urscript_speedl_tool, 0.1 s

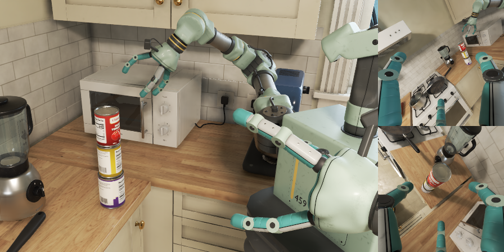R -137 353 1115, -64 76 -7, -18 -6 98, 120, tips 0 -68 146, 59 34 147, -58 34 147. L 100 238 432, -69 7 72, 72 1 69, 142, tips 0 82 147, 71 -41 147, -71 -41 147. Camera 761, 1 40 92, 100 -2 0

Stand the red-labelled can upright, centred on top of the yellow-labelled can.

speedl(in_tool([0.002, 0.000, 0.003, 0.00, 0.00, 0.00]), a=5) # right
rq_move(39) # right
set_thumb([0.000, 0.000, 0.000]) # right
set_index([0.000, 0.000, 0.000]) # right
set_middle([0.000, 0.000, 0.000]) # right
speedl(in_tool([-0.001, -0.004, 0.003, 0.00, 0.00, 0.00]), a=5) # left
rq_move(0) # left
set_thumb([0.000, 0.000, 0.000]) # left
set_index([0.000, 0.000, 0.000]) # left
set_middle([0.000, 0.000, 0.000]) # left
